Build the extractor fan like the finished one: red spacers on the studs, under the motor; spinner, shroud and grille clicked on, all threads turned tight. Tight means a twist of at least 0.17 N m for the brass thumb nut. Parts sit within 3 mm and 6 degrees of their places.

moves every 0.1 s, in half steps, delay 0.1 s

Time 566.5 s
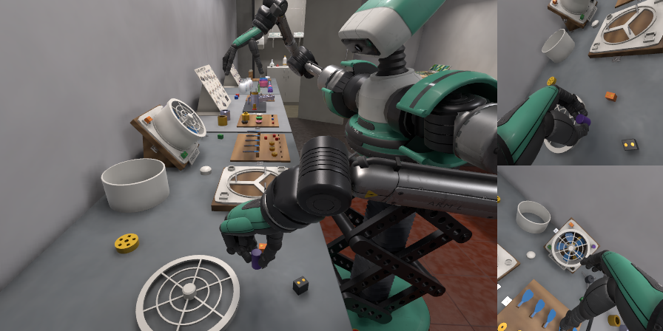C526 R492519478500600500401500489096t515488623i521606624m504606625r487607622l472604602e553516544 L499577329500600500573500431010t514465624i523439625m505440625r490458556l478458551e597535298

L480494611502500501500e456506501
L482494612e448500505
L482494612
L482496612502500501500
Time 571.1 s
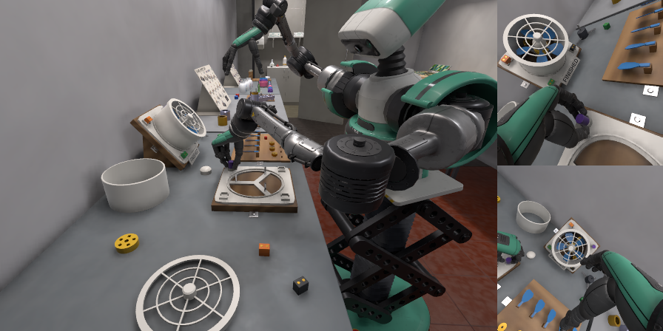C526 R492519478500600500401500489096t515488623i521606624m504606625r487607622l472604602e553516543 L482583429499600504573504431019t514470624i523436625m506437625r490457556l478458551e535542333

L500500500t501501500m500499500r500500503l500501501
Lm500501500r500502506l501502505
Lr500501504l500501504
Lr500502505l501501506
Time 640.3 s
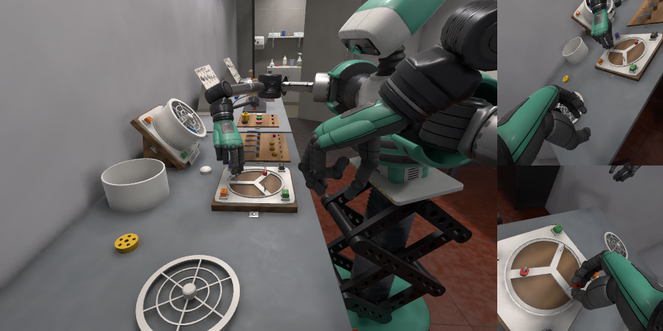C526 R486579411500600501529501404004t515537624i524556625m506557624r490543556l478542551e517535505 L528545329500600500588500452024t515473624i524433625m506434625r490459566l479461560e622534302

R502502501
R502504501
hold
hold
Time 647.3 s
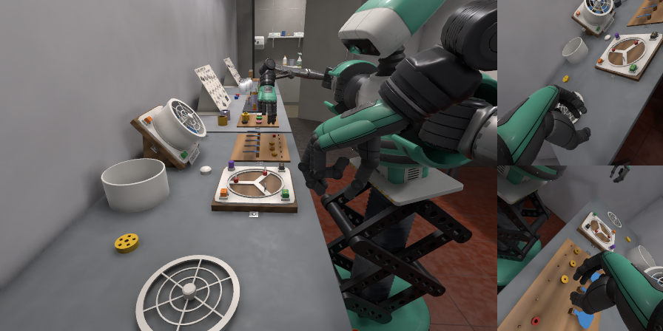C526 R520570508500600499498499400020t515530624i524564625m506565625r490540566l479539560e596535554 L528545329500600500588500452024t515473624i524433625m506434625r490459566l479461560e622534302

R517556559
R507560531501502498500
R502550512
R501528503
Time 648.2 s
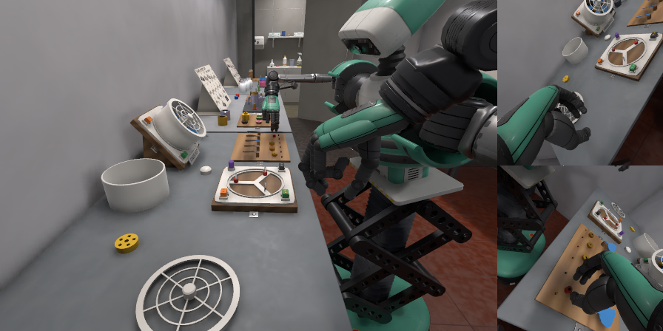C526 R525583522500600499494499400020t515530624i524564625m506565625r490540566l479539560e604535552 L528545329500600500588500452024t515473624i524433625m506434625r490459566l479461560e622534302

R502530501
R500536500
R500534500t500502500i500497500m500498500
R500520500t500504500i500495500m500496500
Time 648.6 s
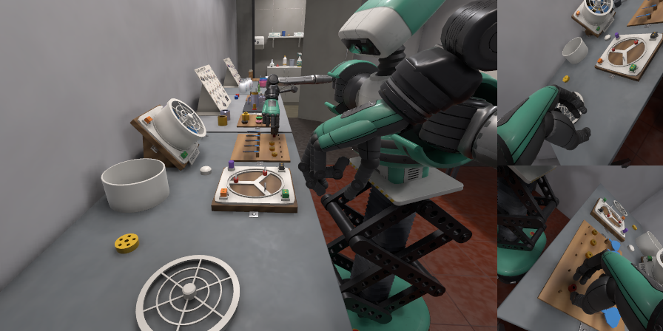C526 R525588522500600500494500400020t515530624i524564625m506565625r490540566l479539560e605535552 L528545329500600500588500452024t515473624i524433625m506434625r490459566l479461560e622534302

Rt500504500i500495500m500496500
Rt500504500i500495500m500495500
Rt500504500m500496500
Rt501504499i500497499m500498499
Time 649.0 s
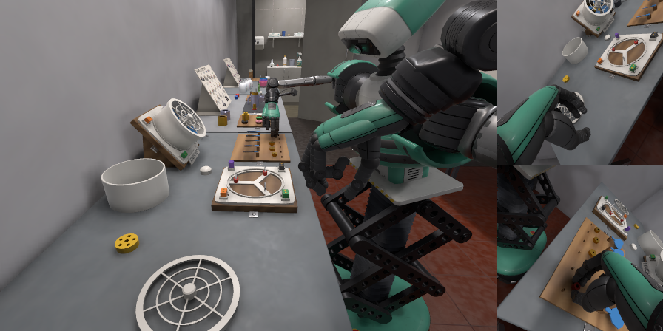C526 R525590522500600500494500400011t515533624i524559626m506560625r490540566l479539560e604535552 L528545329500600500588500452024t515473624i524433625m506434625r490459566l479461560e622534302

Rt501510497i499495498m500497498r500500498l500501498
Rt501512496i499494498m500497498r500500497l501500497
R500498500t501507497i499495498r500500497l501501497
R500490500t501507498r500500497l501501497
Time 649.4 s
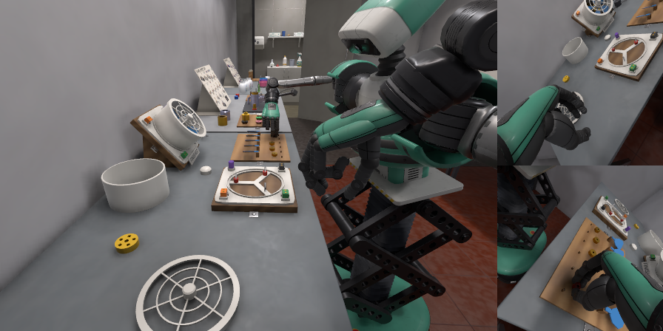C526 R525590522500600500494500400005t515537624i524557625m506557624r490540564l479539558e604535552 L528545329500600500588500452024t515473624i524433625m506434625r490459566l479461560e622534302

R500480500i499494498m500497499r500500497
R500474500r500500497l500500498
R501472498i499495499r500500497l500500498
R501470498
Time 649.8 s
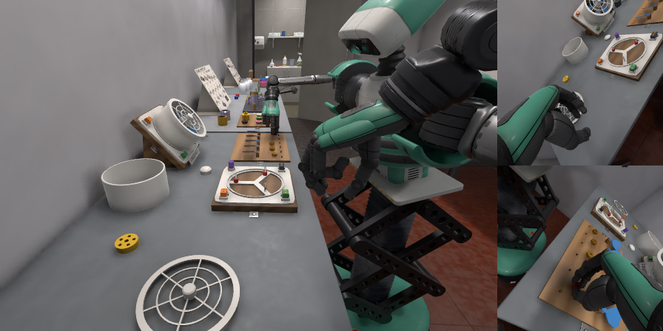C526 R525587522500600500494500400005t515537624i524557625m506557624r490540561l479540555e605534552 L528545329500600500588500452024t515473624i524433625m506434625r490459566l479461560e622534302

R500472500t501508498m500497499r500501497l500501498
R500482500
Rt501509498i498494498m500496499l500501498
R500498500t501509497i498493498r499501499
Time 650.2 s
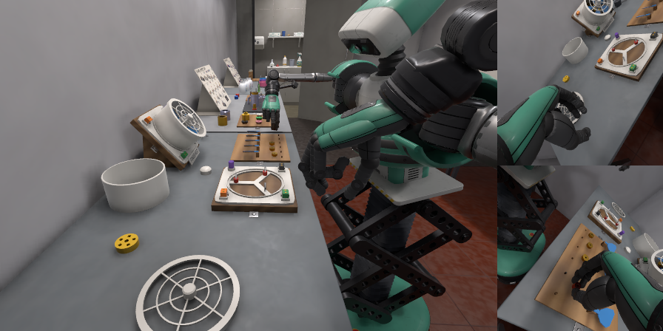C526 R525582522500600500494500400005t515537624i524557626m506557624r491540557l479541552e605534552 L528545329500600500588500452024t515473624i524433625m506434625r490459566l479461560e622534302

Rt501510497l500501499
R501498498t501508498i499494498r499502499
R499488482t501507498i499495498m500497499e497508501
R494478461t501506498m500498499
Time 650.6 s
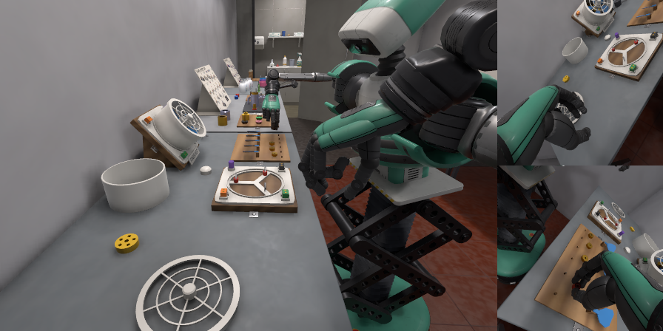C526 R525581522500600500494500400005t515537624i524557626m506556625r490542556l478542551e605534552 L528545329500600500588500452024t515473624i524433625m506434625r490459566l479461560e622534302

R490480431t501505499i499497499r500500501l500499501
R487488406t501504499m500499500r500500502
R486494393499500497500l501499502
R487494391r500500502
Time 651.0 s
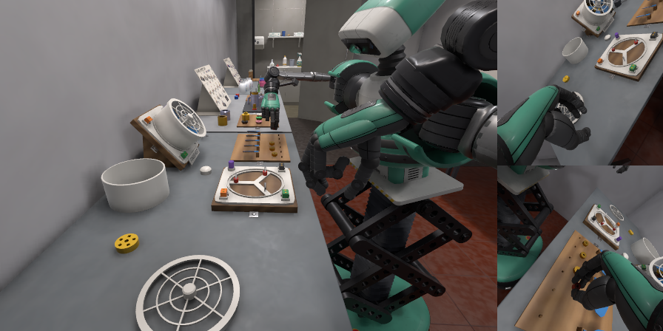C526 R523578509500600501494501400006t515536625i524557626m506556625r490542557l478541552e600535553 L528545329500600500588500452024t515473624i524433625m506434625r490459566l479461560e622534302

R485494390496500498500i500497499l501499502
R485494390t500503499m500500499r500499502
R485494390t500502499i500498499r500499502l500499502
R485494390498500499500r500499502l500500502
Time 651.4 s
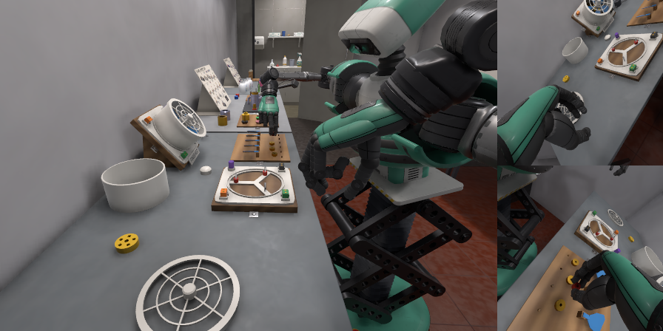C526 R519577486501600500494500400006t515536625i524557626m506557625r490542559l479540554e587534554 L528545329500600500588500452024t515473624i524433625m506434625r490459566l479461560e622534302

R485494390t500505499i499497499m500498500
R485494390t501509497i499495498m500497499l501500500
R483494389497500501500t502514496i498493498m499494498r500501498l501501498
R483494389496500498500t502513496e395496461
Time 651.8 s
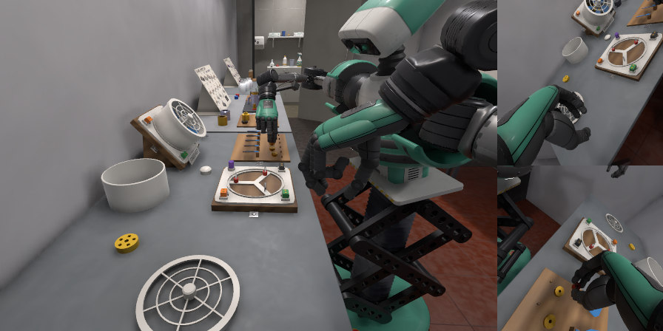C526 R516576463502600499494499400006t515536624i524557625m506557625r490541561l478540555e566534552 L528545329500600500588500452024t515473624i524433625m506434625r490459566l479461560e622534302

R483494389t501511497r500501497l500501498
R483492389t501509497i499494498m500496498r500501497l500500498
R483494389t500507498i499495498m500498499l500500498
R483494389497502501500t500505498i499496498e411492422
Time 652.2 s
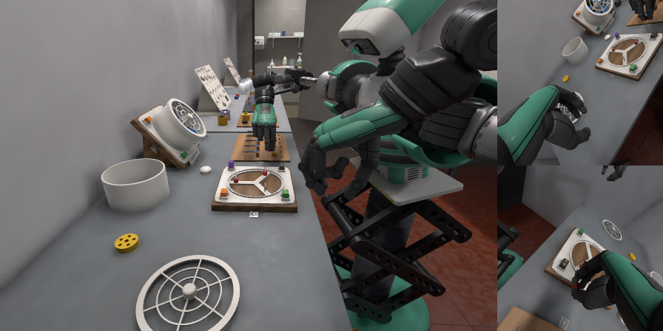C526 R513574440503600498494498400004t515537624i524557626m506556624r490542558l478541553e544534541 L528545329500600500588500452024t515473624i524433625m506434625r490459566l479461560e622534302

R483494389t500504499i499497499m500499500e419486417
R483492389496500498500t500503499r500500501l500500501e428486412
R482492391t501507498i499495499m500498499
R485496394m500497498
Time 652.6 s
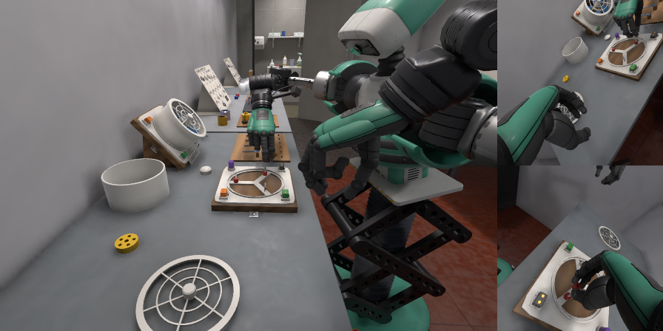C526 R509573417504600497494497400006t515536624i524557626m506557625r490543557l478541552e526531524 L528545329500600500588500452024t515473624i524433625m506434625r490459566l479461560e622534302

R486506412r500500499
R489518437t500506498m500498499r500500499
R491526468497502501500
R496528490t500505499i500496499r500500501
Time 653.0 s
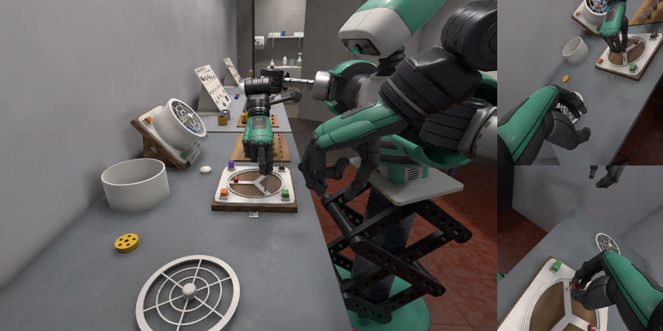C526 R507574399504600497494497400005t515536624i523557626m506556624r490542557l478541553e518531507 L528545329500600500588500452024t515473624i524433625m506434625r490459566l479461560e622534302

R498518499t500506499
hold
Rt501505499m500499500
Rt501504499i499498499r500499501l501499501
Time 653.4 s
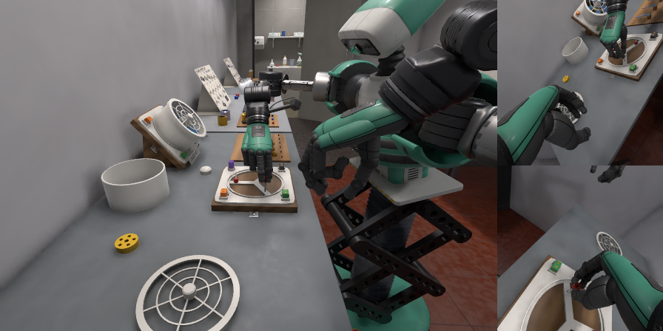C526 R506578397504600496494496400005t514536625i524556626m506556624r490542558l478541553e517533507 L528545329500600500588500452024t515473624i524433625m506434625r490459566l479461560e622534302

R499500502t501503499m501500500r500499502l501499502
R497502501505500498500t500502499r500499503l501499503e497490490
R498504499511500494500
Ri500498499r500499502l500500502
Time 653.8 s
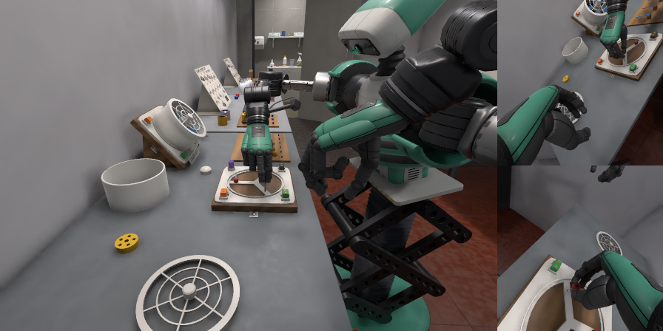C526 R506578398505600497494497400006t515535625i524557626m506557625r490541560l479540555e517533506 L528545329500600500588500452024t515473624i524433625m506434625r490459566l479461560e622534302

Rr500499502
Rt501504499
Rt501506498i499497499m499498499r500501500
Rt501508498i499496499m499497499r500501498l500500498
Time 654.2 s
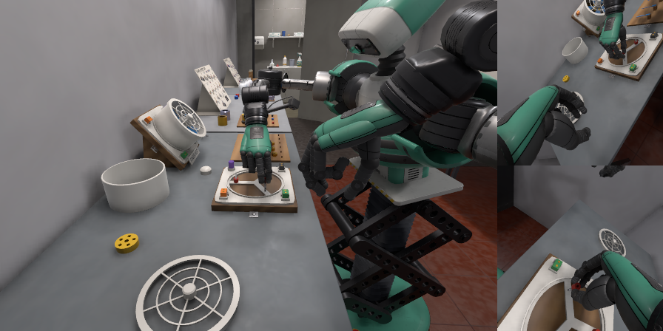C526 R506579398507600501493501400007t515535624i524556625m507557625r490540563l479540557e516532504 L528545329500600500588500452024t515473624i524433625m506434625r490459566l479461560e622534302

R503500499500500504500r500500497
R504500500503500510500t501509497i498494498m500496498r500500497l501501498
R502500501501500509500t501508498r499500497l501501498
Rt501506499i499496499m500497499l500501498
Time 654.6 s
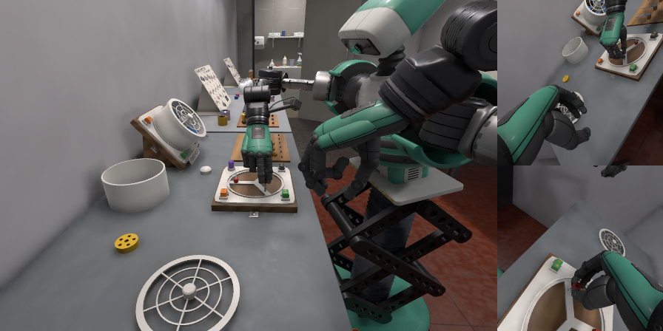C526 R506579398504600501493501400005t515537624i524556626m506556625r490541560l479540555e516531504 L528545329500600500588500452024t515473624i524433625m506434625r490459566l479461560e622534302

Rt501505499r500501498
Rm500498500r500501499
Rt500503499i499497499m500499500r500501501l501500501
R503504499r500500502l501499502
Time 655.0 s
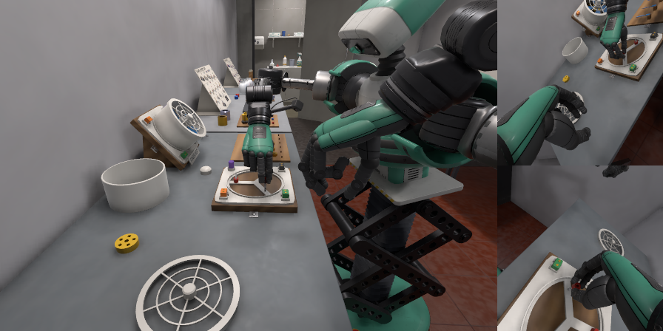C526 R506579398502600501493501400005t515536625i524556626m506556625r490542558l478541553e517531505 L528545329500600500588500452024t515473624i524433625m506434625r490459566l479461560e622534302

R503508499t500502499i499498499m500499499r500499503
R500508500m500500499r500499503l500499502
Rr500499503l500499502
hold
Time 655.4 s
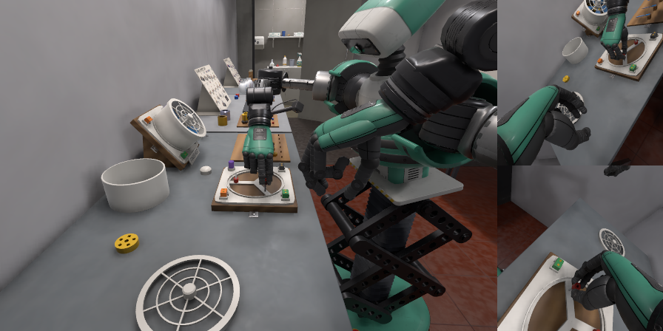C526 R507580397502600501493501400006t515535625i524557626m506556625r490541561l479540555e517531504 L528545329500600500588500452024t515473624i524433625m506434625r490459566l479461560e622534302

Rt501506499i499496499m500498500
R502500501t501507498m500497499r500501498l500501499
R500508500l501501498
R500516500t500505498m500498499r500501498
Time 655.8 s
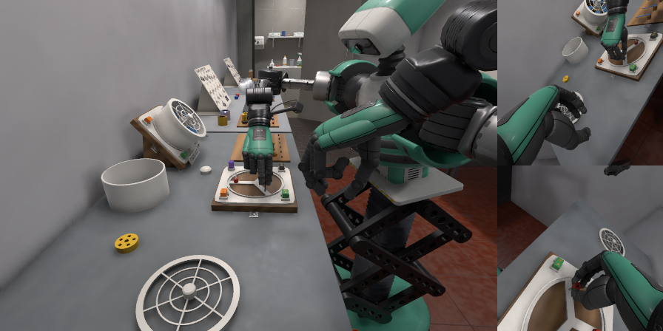C526 R507580398502600501493501400006t515536624i524557626m506556625r490541562l478540556e517531505 L528545329500600500588500452024t515473624i524433625m506434625r490459566l479461560e622534302

R500520500t500504499i500497499m500499500l500500499
R500520500
R500518500
R500516500m500498499
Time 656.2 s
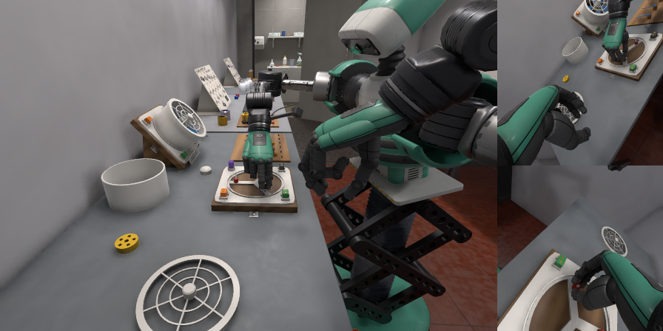C526 R507584398502600501493501400006t515536624i524556626m506557625r490541560l478540554e516533504 L528545329500600500588500452024t515473624i524433625m506434625r490459566l479461560e622534302

R500512500t501503499m500499499l501500501
Ri499498499r500500501
Rt500502500r500499502l501500502
Rt500504499
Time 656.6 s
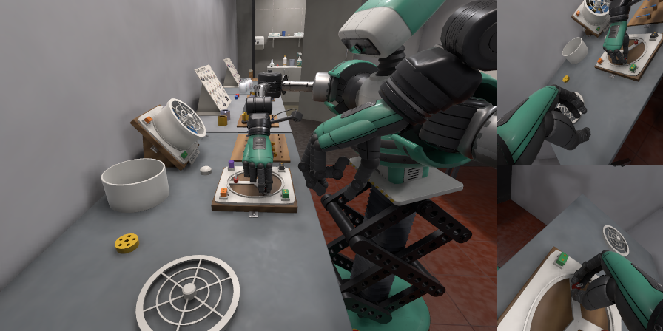C526 R507586397502600501494501400006t515535624i524556626m506556625r490541560l479540555e516534504 L528545329500600500588500452024t515473624i524433625m506434625r490459566l479461560e622534302

hold
Rt500501500i500499500r500501499l500500499
Rt500499500i500501500m500501500
Rt500498500m500502500
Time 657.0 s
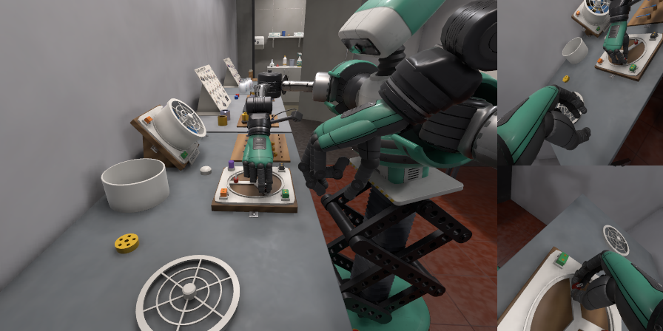C526 R507586398502600501493501400007t515535625i524556626m506557624r490541562l479540556e516534504 L528545329500600500588500452024t515473624i524433625m506434625r490459566l479461560e622534302

Rt500498500i500502500m500503500
Rt500497500i500503500m500503500
Rt500495500i500506500m500504500
R500500500t500494500i500506500m500502500
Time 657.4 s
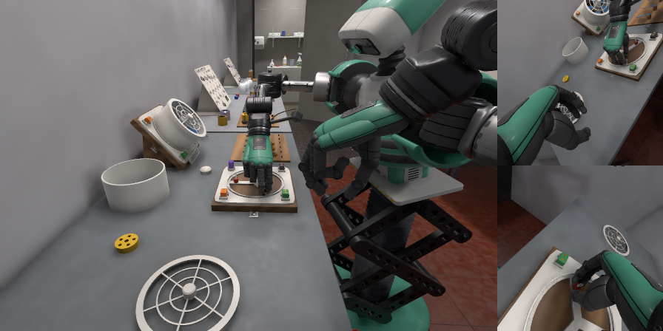C526 R507586398502600501493501400011t515533624i524558625m506560624r491542561l479540555e516534504 L528545329500600500588500452024t515473624i524433625m506434625r490459566l479461560e622534302

Ri500505500
hold
Rt501500500
hold
Rt500501500i500499500
Rt500501500
Rt500501500i500498500
Rt500501500
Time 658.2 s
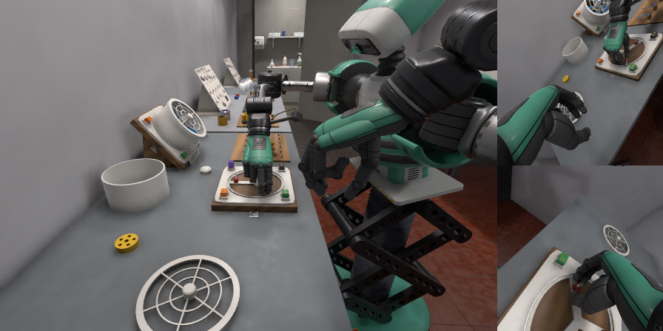C526 R507586398502600501493501400018t515529624i524563625m506562624r491542561l479540555e516534504 L528545329500600500588500452024t515473624i524433625m506434625r490459566l479461560e622534302

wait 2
R500474500
R500444500e501470498
R498416504i500502500m500501500r500499502l500500502e503458499
R495402511m500501501r500499503l500499502e506458507
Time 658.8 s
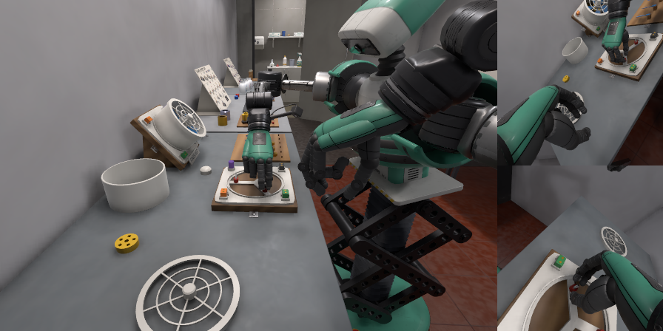C526 R506581398502600501493501400017t515530624i524562625m506561624r491542561l479540555e516532505 L528545329500600500588500452024t515473624i524433625m506434625r490459566l479461560e622534302

R488396523i500501500r500499503l500499503e509460510
R481398535t500499500i500501501m500502501l500500502
R471406551500508500500i500501500r499500502l500500502
R463418563502516501500t500498500i500502500m500503500
